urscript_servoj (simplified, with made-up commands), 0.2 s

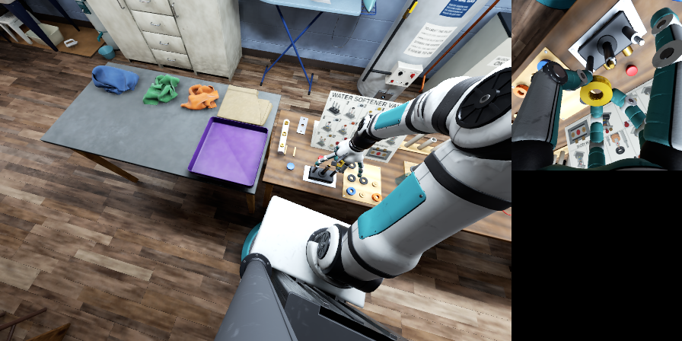R joints 1 17 131 -1 32 -4, 450 -5 970, 0 -1 -100, 100 7 0, 32, tips 0 -22 145, 91 -29 145, 14 20 145, -15 21 146, -91 -29 145. Torso joints 752. Base. Camera -4 209 1674, 37 15 -92, 38 -93 0
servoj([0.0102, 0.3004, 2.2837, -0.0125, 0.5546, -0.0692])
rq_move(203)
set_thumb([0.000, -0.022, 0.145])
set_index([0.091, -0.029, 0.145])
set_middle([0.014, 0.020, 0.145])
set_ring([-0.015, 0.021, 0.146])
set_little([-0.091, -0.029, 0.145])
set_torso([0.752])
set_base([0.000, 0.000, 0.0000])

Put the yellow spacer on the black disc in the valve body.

servoj([-0.0587, 0.2984, 2.3001, -0.0091, 0.5424, -0.0591])
rq_move(226)
set_thumb([0.000, 0.000, 0.131])
set_index([0.090, -0.029, 0.145])
set_middle([0.000, 0.002, 0.134])
set_ring([0.000, 0.001, 0.132])
set_little([-0.090, -0.029, 0.145])
set_base([0.000, 0.000, 0.0001])
